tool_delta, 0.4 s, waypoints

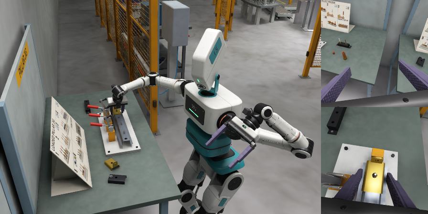R -295 1055 1811, -14 85 50, 96 -1 29, 64. L 253 781 993, -71 60 -37, -57 -19 80, 128. Base. Camera 1130, 0 49 87, 100 -1 0

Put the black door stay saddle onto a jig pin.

R511499466501500498500 L500500500 B500500500
